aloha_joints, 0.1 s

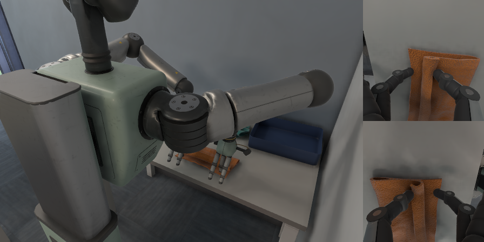R joints 99 42 -123 119 -63 -6 -18, 429 -215 30, 0 0 -100, -100 -1 0, 34, tips 0 -26 145, 23 102 130, 0 25 147, -23 101 131. L joints 99 4 -120 103 -59 3 7, 432 -15 30, 0 0 -100, 100 0 0, 34, tips 0 27 145, 23 -99 132, 0 -25 147, -23 -99 132. Torso joints 679. Base. Camera -317 -473 726, 72 46 -52, 53 -85 -1
[1.733, 0.065, -2.096, 1.791, -1.034, 0.050, 0.129, 0.27, 0.000, 0.027, 0.145, 0.023, -0.099, 0.132, 0.000, -0.025, 0.147, -0.023, -0.099, 0.132, 1.733, 0.740, -2.144, 2.073, -1.106, -0.113, -0.308, 0.27, 0.000, -0.026, 0.145, 0.023, 0.102, 0.130, 0.000, 0.025, 0.147, -0.023, 0.101, 0.131, 0.679, 0.000, 0.000, 0.000]

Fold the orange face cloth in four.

[1.745, 0.077, -2.074, 1.875, -1.052, 0.025, 0.192, 0.26, 0.000, 0.026, 0.145, 0.023, -0.102, 0.130, 0.000, -0.025, 0.146, -0.023, -0.102, 0.130, 1.741, 0.763, -2.132, 2.158, -1.132, -0.138, -0.250, 0.25, 0.000, -0.026, 0.145, 0.023, 0.102, 0.130, 0.000, 0.024, 0.146, -0.023, 0.103, 0.129, 0.680, 0.000, 0.000, 0.000]
